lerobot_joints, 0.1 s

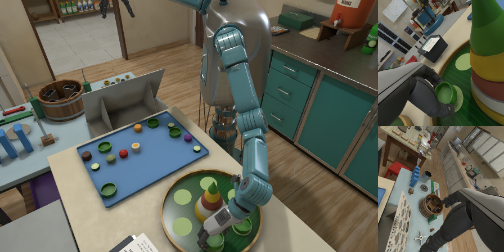R joints 114 0 -62 75 63 -110 66, 504 35 479, 0 0 -100, 100 0 0, 96, tips 15 -12 123, 21 106 124, 4 106 125. L joints -14 45 77 56 59 -72 -54, 155 780 47, 0 1 -100, -91 -42 -1, 52, tips 14 -14 124, 21 -80 125, 4 -81 125. Torso joints 325. Base. Camera 240 1146 813, -2 -76 -65, -100 3 0
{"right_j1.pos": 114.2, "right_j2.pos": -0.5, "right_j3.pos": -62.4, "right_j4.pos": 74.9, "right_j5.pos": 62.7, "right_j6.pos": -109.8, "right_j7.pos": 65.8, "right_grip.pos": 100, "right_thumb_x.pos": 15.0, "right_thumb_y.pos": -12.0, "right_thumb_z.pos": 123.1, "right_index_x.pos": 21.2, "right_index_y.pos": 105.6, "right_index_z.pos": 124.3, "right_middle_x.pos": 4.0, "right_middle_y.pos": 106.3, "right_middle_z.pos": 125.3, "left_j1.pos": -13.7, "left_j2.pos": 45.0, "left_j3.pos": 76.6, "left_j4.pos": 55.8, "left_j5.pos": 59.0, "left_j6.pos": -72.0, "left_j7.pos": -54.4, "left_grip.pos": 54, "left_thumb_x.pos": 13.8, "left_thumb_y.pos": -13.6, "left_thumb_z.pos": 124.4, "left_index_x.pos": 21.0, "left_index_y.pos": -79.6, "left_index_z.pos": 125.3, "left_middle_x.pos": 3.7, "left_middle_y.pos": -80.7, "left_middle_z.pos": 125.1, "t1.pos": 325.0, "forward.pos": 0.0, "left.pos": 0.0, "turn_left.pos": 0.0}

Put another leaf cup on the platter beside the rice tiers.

{"right_j1.pos": 114.2, "right_j2.pos": -0.5, "right_j3.pos": -62.4, "right_j4.pos": 74.9, "right_j5.pos": 62.7, "right_j6.pos": -109.8, "right_j7.pos": 65.8, "right_grip.pos": 100, "right_thumb_x.pos": 15.0, "right_thumb_y.pos": -12.0, "right_thumb_z.pos": 123.1, "right_index_x.pos": 21.2, "right_index_y.pos": 105.6, "right_index_z.pos": 124.3, "right_middle_x.pos": 4.0, "right_middle_y.pos": 106.3, "right_middle_z.pos": 125.3, "left_j1.pos": -12.6, "left_j2.pos": 44.7, "left_j3.pos": 75.7, "left_j4.pos": 53.2, "left_j5.pos": 59.1, "left_j6.pos": -70.0, "left_j7.pos": -56.5, "left_grip.pos": 39, "left_thumb_x.pos": 14.4, "left_thumb_y.pos": -23.2, "left_thumb_z.pos": 123.4, "left_index_x.pos": 20.8, "left_index_y.pos": -73.8, "left_index_z.pos": 124.4, "left_middle_x.pos": 4.0, "left_middle_y.pos": -76.7, "left_middle_z.pos": 125.1, "t1.pos": 324.9, "forward.pos": 0.0, "left.pos": 0.0, "turn_left.pos": 0.0}
